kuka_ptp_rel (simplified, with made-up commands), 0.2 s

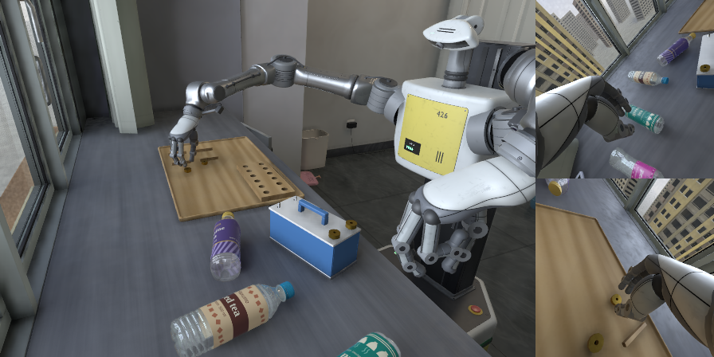R joints 86 70 -87 74 112 -46 -13, 779 -418 49, 0 0 -100, 87 50 0, 28, tips 15 28 134, 26 73 135, 7 73 136, -11 43 71. L joints 86 77 -59 70 106 -76 -15, 721 483 233, 0 0 -100, -87 50 0, 24, tips 15 -31 134, 26 -70 135, 7 -71 136, -11 -43 71. Torso joints 482. Base. Camera 1076 702 521, -43 -79 -43, -88 48 0

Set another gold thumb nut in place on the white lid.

R: PTP_REL {A1 -0.25, A2 -0.14, A3 0.33, A4 -0.42, A5 0.49, A6 -0.23, A7 -0.50}
R: GRIP(28.7)
L: GRIP(23.4)
